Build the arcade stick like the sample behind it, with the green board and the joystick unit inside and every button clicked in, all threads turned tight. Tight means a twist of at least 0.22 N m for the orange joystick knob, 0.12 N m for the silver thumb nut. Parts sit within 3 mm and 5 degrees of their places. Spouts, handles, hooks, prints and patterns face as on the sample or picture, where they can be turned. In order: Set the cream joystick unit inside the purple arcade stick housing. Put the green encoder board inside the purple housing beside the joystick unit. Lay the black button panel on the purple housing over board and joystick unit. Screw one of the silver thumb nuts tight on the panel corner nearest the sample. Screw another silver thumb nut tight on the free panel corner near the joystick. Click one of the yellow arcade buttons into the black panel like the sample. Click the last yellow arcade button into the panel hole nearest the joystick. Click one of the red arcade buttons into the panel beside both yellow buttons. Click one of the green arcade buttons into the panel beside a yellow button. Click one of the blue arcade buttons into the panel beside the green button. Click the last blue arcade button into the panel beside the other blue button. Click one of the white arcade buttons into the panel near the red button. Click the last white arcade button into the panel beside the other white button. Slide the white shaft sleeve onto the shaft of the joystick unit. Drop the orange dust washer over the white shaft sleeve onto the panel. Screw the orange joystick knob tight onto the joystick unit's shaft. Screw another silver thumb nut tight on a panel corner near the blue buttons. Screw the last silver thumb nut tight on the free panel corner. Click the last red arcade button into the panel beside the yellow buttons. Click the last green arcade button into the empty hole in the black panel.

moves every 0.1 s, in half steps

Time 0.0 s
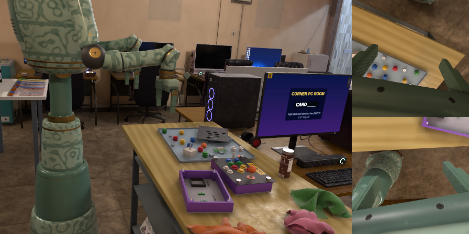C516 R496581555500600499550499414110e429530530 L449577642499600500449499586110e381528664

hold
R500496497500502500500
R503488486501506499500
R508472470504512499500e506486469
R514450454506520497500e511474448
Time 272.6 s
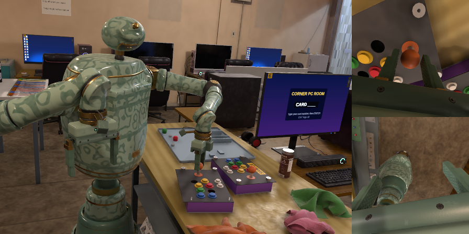C516 R453593432500600500427500432110e386567430 L536638540500600500537500593039e550567608

L499500501500392500500
L499500501500392500500e501486499
L500498500500400500461
L499498501500444500500
L499498501500496500500
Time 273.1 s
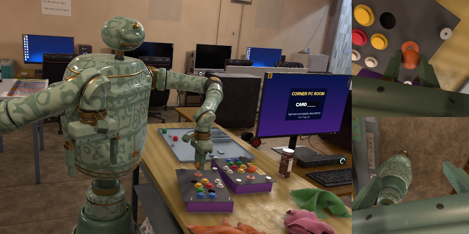C516 R453593432500600500427500432110e386567430 L536638540500600500463500593030e551563607

L500498500500548500500
L500500500500588500500
L500500500499604501500
L499500501499606501500
L499500501500608500500
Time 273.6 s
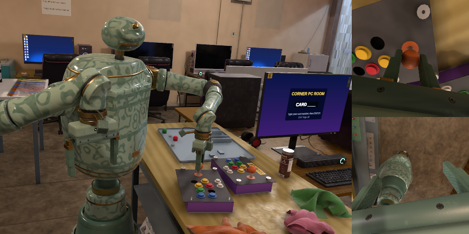C516 R453593432500600500427500432110e386567430 L536638540500600500537500593030e550566609

L499500501500608500500
L499500501500606500500e497524506
L499500501500606500500
L499500501501608501500
L499500501501608501500
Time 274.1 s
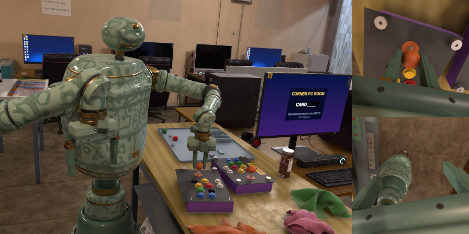C516 R453593432500600500427500432110e386567430 L536638540500600500600500505030e550572610

L499500501500606500500
L500500503500606500500
L500500503501606499500
L499500501501608499500e494522500
L499500501501608499500
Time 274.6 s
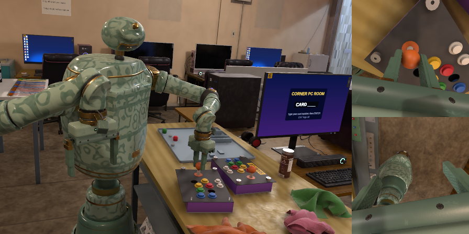C516 R453593432500600500427500432110e386567430 L536638540500600500556500417030e548577611

L500498503500606500500
L501498501500608500500
L500500500501608499500
L500500500501606499500
L501500501500606500500e493524501
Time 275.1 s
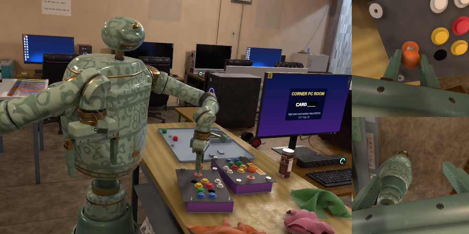C516 R453593432500600500427500432110e386567430 L536638540499600500458500409030e547582611

L501500501499608499500
L500498503499606499500
L500498500500606497500
L500500500500606497500
L500500500500606500500
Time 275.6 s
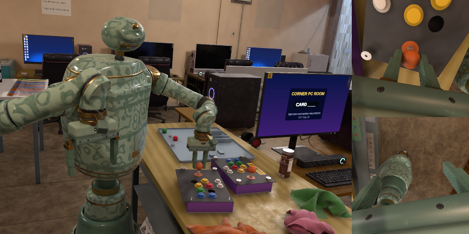C516 R453593432500600500427500432110e386567430 L536638540500600500402500478030e545588611

L501500501500608500500e489524500
L500498500499608499500
L500498500499600499500
L500500500500560500500
L500500500500520500500
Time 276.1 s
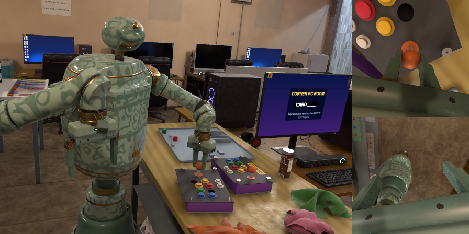C516 R453593432500600500427500432110e386567430 L536638540499600500422499562030e543593611

hold
hold
L500500500499496499510
L500500500500484500500
L500500500500448500500
L500500500500412500500
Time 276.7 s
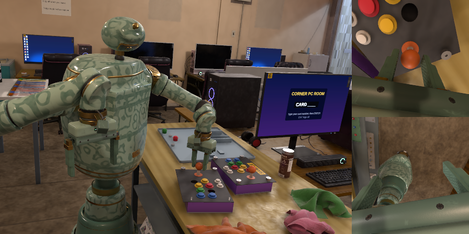C516 R453593432500600500427500432110e386567430 L536639540500600500412500547040e543591611

L499498501500396500500e507484502
L499498501500394500500
L500498500500392500500
L500500500500392500500
L500500500500392500500
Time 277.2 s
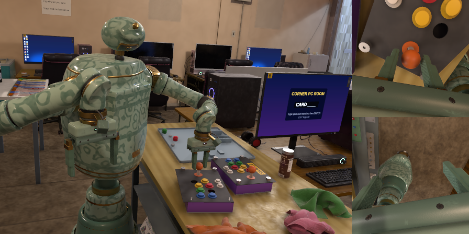C516 R453593432500600500427500432110e386567430 L536639540500600500414500449040e546586611

L499498501500394500500e506484500
L499498501500392500500
L500498500500392500500
L500500500500392500500
L500500500500394500500
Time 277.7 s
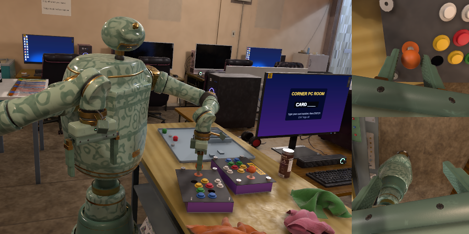C516 R453593432500600500427500432110e386567430 L536638540500600500500500400040e548581611

L499498501500394500500
L499498501501392501500e504486499
L500498500500392500500
L500500500500394500500
L500498500500394500500
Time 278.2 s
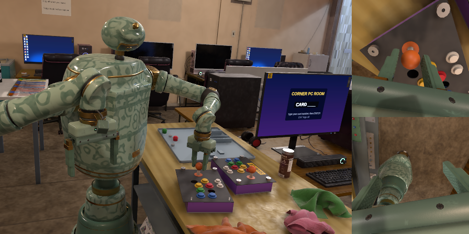C516 R453593432500600500427500432110e386567430 L536638540500600500586500449040e549576610

L499500501500392500500
L500500500500392500500
L500498500499392501500
L500498500499392501500e503488500
L499500501500392500500
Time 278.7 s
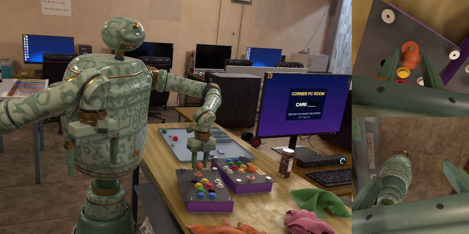C516 R453593432500600500427500432110e386567430 L536638540500600500588500547040e550570609

L499500501500392500500
L500498500500394500500
L500498500500394500500
L500498500500392500500
L499498501500392500500
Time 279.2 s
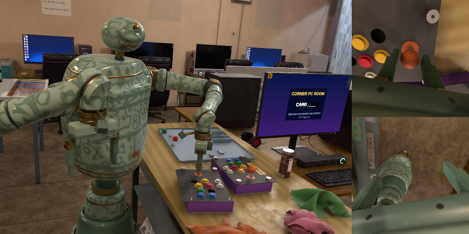C516 R453593432500600500427500432110e386567430 L536638540500600500504500600040e551565608

L499498501500402500460e500488497
L500500500499442501500
L500500500500494500500
L500500500500550500500
L500500500500590500500
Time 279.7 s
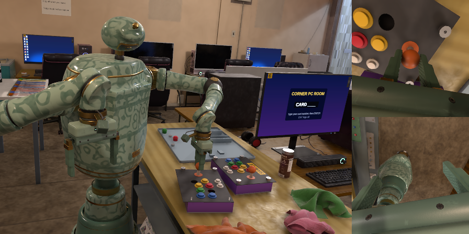C516 R453593432500600500427500432110e386567430 L536638540500600500475500597030e551564607

L499500501499604501500
L499500501499608501500
L499500501500608500500
L499500501500608500500
L500500500500606500500
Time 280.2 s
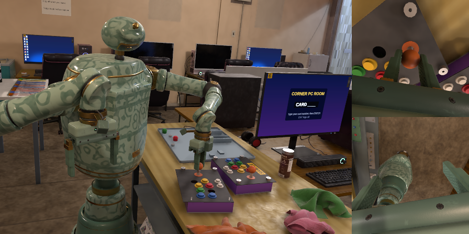C516 R453593432500600500427500432110e386567430 L536638540500600500570500571030e550569609

L499500501500606500500
L499500501500608500500e496524504
L499500501500606500500
L501500501500606500500
L501500501500608500500
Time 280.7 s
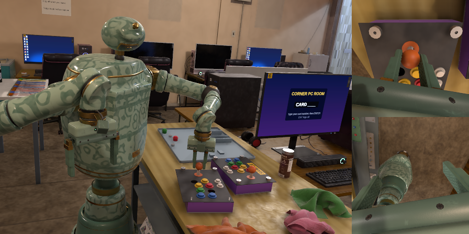C516 R453593432500600500427500432110e386567430 L536638540500600499597500477030e549574610

L499500501501608499500
L499500501501608499500
L499500501500608500500
L501500501500606500500e494524503
L500500503501606499500
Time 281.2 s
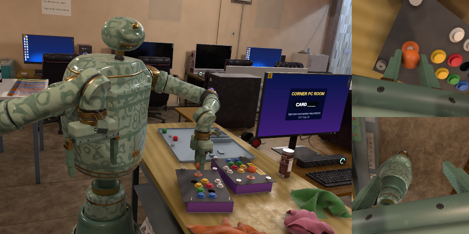C516 R453593432500600500427500432110e386567430 L536638540500600500530500405030e548579611

L499500501501608499500
L500500500500608500500
L500500500500606500500
L500500500500606500500
L500500500500608500500
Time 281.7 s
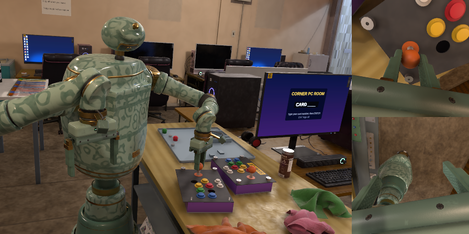C516 R453593432500600500427500432110e386567430 L536638540500600500434500425030e547584611

L500500500499608499500e489526503
L500500500499606499500
L500500503500606500500
L501500501500608500500
L500500500499608499500
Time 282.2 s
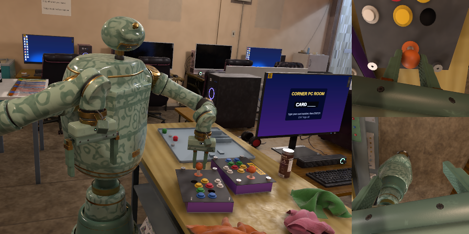C516 R453593432500600500427500432110e386567430 L536638540500600500402499518030e544590611

L500500500499600499500
L500500500500562500500e493518498
L500500500500522500500
hold
hold
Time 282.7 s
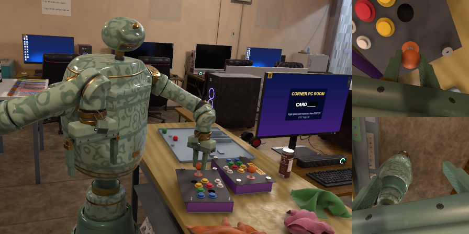C516 R453593432500600500427500432110e386567430 L536638540500600500422500563030e543593611

L499500501500494500510
L499500501500484500500
L500500500500448500500
L500500500500410500500
L500498500500396500500
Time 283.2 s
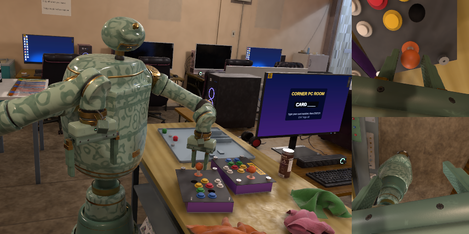C516 R453593432500600500427500432110e386567430 L536639540500600500404500528040e544590611

L499498501500394500500
L499498501500392500500e506484500
L500498500500392500500
L500500500500392500500
L500500500500394500500
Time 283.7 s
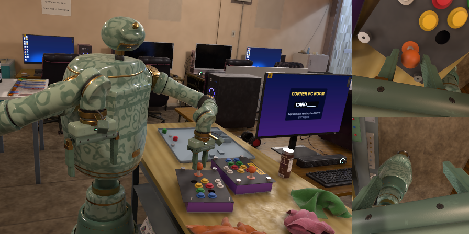C516 R453593432500600500427500432110e386567430 L536638540500600500427500432040e546585611

L499500501500394500500
L499498501500392500500
L500498500500392500500e504486499
L500500500500394500500
L500500500500394500500
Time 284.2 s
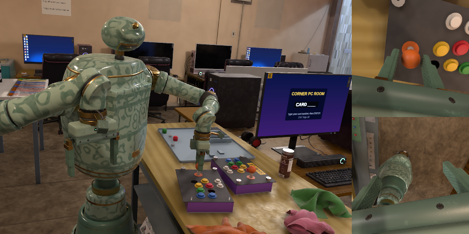C516 R453593432500600500427500432110e386567430 L536639540500600500521500402040e548580611

L500498500500392500500
L499498501500392500500
L499500501500394500500
L500500500500394500500
L500498500500392503500
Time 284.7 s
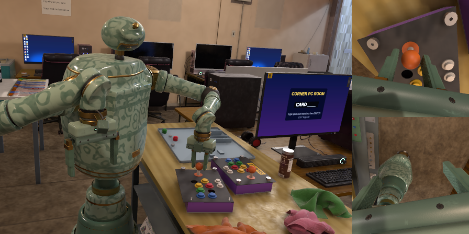C516 R453593432500600500427500432110e386567430 L536639540500600500595500468040e549574610

L500498500499392501500e503488500
L501500501500394500500
L499500501500394500500
L499498501500392500500
L500498500500392500500
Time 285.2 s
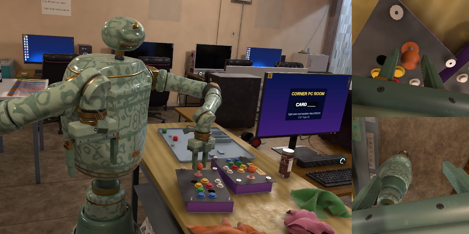C516 R453593432500600500427500432110e386567430 L536638540500600500576500565040e550569609

L500500500501394501500
L500500500500394500500
L500498500500392500500
L499498501500392500500e501488499
L499498501500400500460
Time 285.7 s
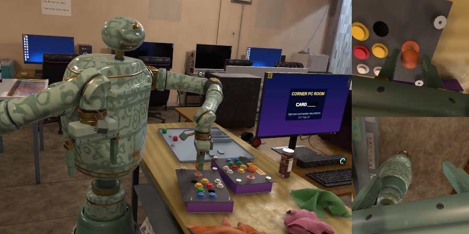C516 R453593432500600500427500432110e386567430 L536638540500600500483500598040e551564608

L499500501500444500500
L500500500500494500500
L500500500500548500500
L500500500499590501500
L500500500499606501500
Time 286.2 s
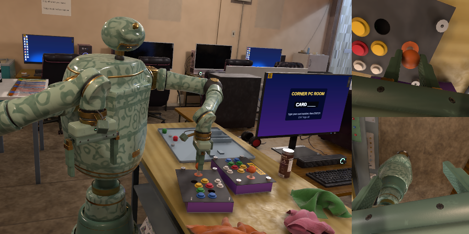C516 R453593432500600500427500432110e386567430 L536638540500600501494499600029e551565608

L499500501499608499500
L499500501500608500500
L500500500500606500500
L499500501500608500500
L499500501500608500500
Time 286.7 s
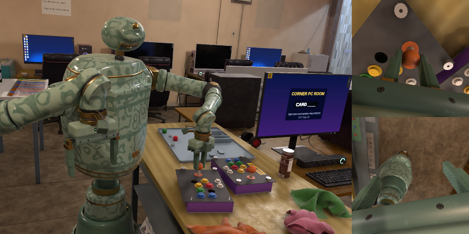C516 R453593432500600500427500432110e386567430 L536638540500600500583500556029e550570609

L499500501501608501500e496524504
L499500501501608501500
L499500501500606500500
L499500501500606500500
L499500501500608500500
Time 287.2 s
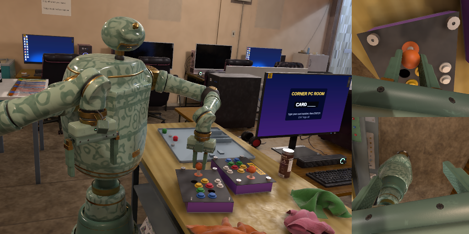C516 R453593432500600500427500432110e386567430 L536639540500600500591500458029e549575610

L501500501501608499500
L500500503501608499500
L499500501501608499500
L499500501503608500500e494524500
L499500501501608501500
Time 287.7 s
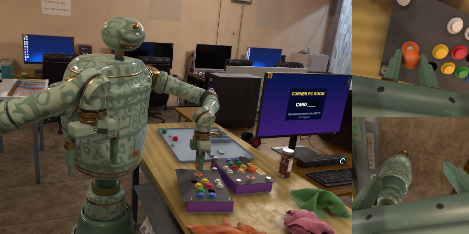C516 R453593432500600500427500432110e386567430 L536639540500600500510500401029e548580611

L500500503500608500500
L500500503500608500500
L501500501501608499500
L500500500501606499500
L501500501499606499500
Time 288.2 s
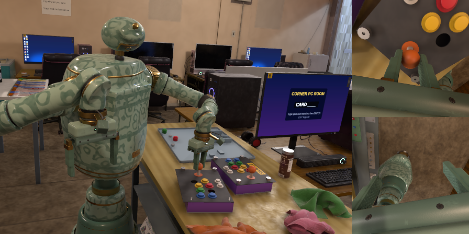C516 R453593432500600500427500432110e386567430 L536639540499600500420500440029e546585611

L501500501499608499500
L500500500499608499500e490524498
L500500500500606497500
L500500500499608499500
L500500500499600499500
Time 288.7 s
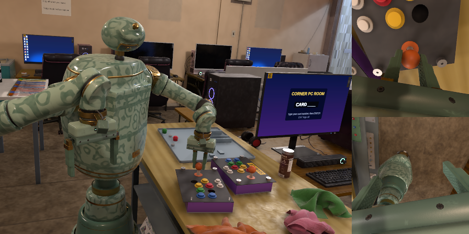C516 R453593432500600500427500432110e386567430 L536639540500600500408500539029e544591611

L500500500500562500500
hold
hold
L500500500499500499500
hold
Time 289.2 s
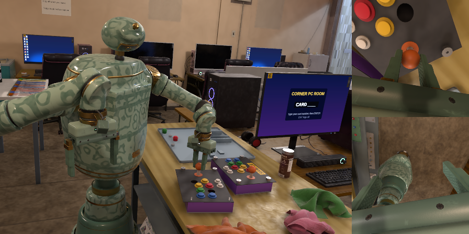C516 R453593432500600500427500432110e386567430 L536639540499600500422499562029e543592611

hold
L500500500499496499511
L500500500499484499500
L500500500500448500500e500496500
L500498500500412500500
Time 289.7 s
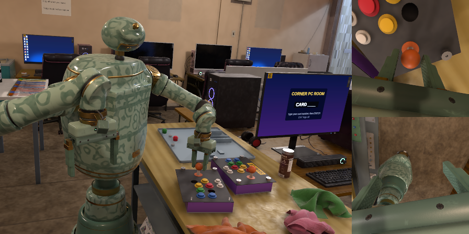C516 R453593432500600500427500432110e386567430 L536639540500600500411500546040e543592611

L499498499500396500500
L499500501500392500500
L500500500500392500500
L500498500500394500500
L499498501500392500500e506486500
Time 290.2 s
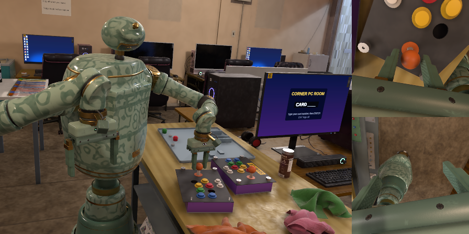C516 R453593432500600500427500432110e386567430 L536639540500600500409500458040e546585611

L499498501500392500500
L501500501500394500500
L500500500500394500500
L499500501500392500500
L500498500500392500500
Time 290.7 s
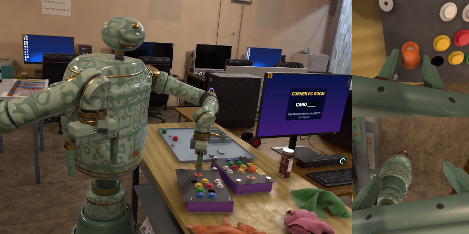C516 R453593432500600500427500432110e386567430 L536639540500600500490500401040e548580611

L500498500500392500500
L499500501501392501500e504488499
L500498500500394500500
L500498500500394500500
L500498500500394500500
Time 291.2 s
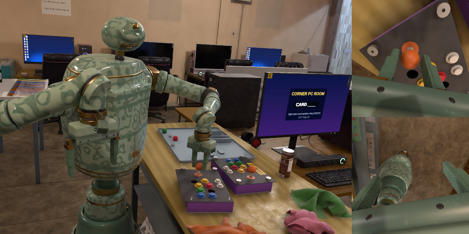C516 R453593432500600500427500432110e386567430 L536639540500600500586500449040e549576610

L499500501500392500500
L499500501500392500500
L500498500500392500500
L500498500500394500500e501488499
L500500500500394500500
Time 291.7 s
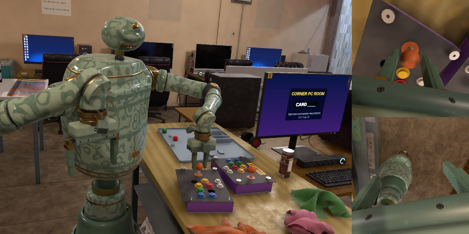C516 R453593432500600500427500432110e386567430 L536639540500600500588500548040e550570609

L499500501499392501500
L499498501500392500500
L500498500500392500500
L500500500500394500500
L500500500500394500500
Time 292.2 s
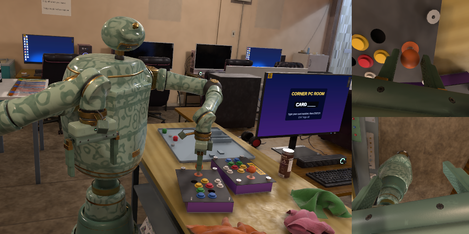C516 R453593432500600500427500432110e386567430 L536639540500600500504500600040e551565608

L500498500500400500460
L499498501500442500500
L499498501500494500500
L499498501500548500500
L500498500500590500500e498524507
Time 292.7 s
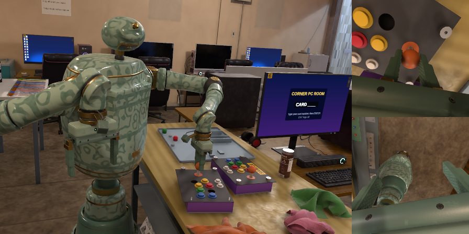C516 R453593432500600500427500432110e386567430 L536639540500600500474500597030e551563607

L500500500500606500500
L499500501500608500500
L499500501500608500500
L499498501500608500500
L499498501500606500500
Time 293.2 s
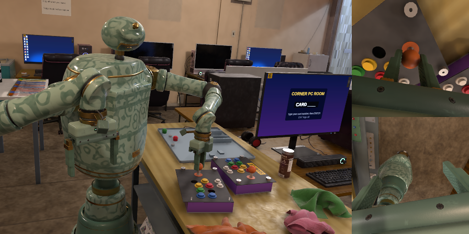C516 R453593432500600500427500432110e386567430 L536639540500600500570500572030e550569609

L499498501501606501500
L499500501501608501500
L499500501500608500500
L499500501500608500500
L499500501500490500500
